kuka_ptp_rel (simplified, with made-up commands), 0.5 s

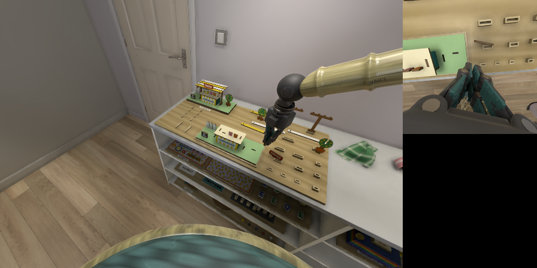R joints 142 38 34 121 118 59 101, 618 -206 169, 0 -1 -100, -72 -69 1, 5. Torso joints 578. Base. Head 9 44. Camera 131 11 630, 71 11 -69, 15 -99 0

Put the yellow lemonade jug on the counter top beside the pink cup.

PTP_REL {A1 -9.06, A2 -4.49, A3 12.25, A4 -6.45, A5 -0.97, A6 4.80, A7 -41.78}
GRIP(0.0)
